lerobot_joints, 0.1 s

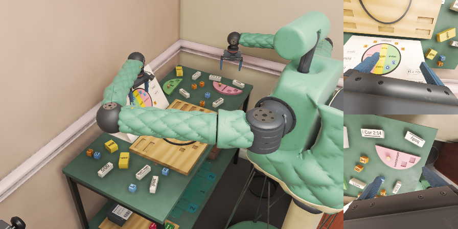R joints 30 78 -35 106 78 -87 81, 649 -607 179, 1 1 -100, -85 -52 -1, 110. L joints 87 31 -92 92 -93 87 -119, 835 69 257, 0 0 -100, 0 100 0, 110. Torso joints 774. Base. Camera -178 1064 1236, 49 -61 -62, -79 -62 0
{"right_j1.pos": 29.6, "right_j2.pos": 77.7, "right_j3.pos": -35.5, "right_j4.pos": 106.2, "right_j5.pos": 78.2, "right_j6.pos": -87.2, "right_j7.pos": 81.4, "right_grip.pos": 100, "left_j1.pos": 87.5, "left_j2.pos": 31.2, "left_j3.pos": -92.0, "left_j4.pos": 92.2, "left_j5.pos": -92.6, "left_j6.pos": 86.6, "left_j7.pos": -118.8, "left_grip.pos": 100, "t1.pos": 774.1, "forward.pos": 0.0, "left.pos": 0.0, "turn_left.pos": 0.0}

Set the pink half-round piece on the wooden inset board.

{"right_j1.pos": 32.3, "right_j2.pos": 76.3, "right_j3.pos": -37.5, "right_j4.pos": 105.5, "right_j5.pos": 77.5, "right_j6.pos": -88.3, "right_j7.pos": 82.5, "right_grip.pos": 100, "left_j1.pos": 87.5, "left_j2.pos": 31.2, "left_j3.pos": -91.9, "left_j4.pos": 92.2, "left_j5.pos": -92.6, "left_j6.pos": 86.6, "left_j7.pos": -118.8, "left_grip.pos": 100, "t1.pos": 774.1, "forward.pos": 0.0, "left.pos": -0.1, "turn_left.pos": 0.0}
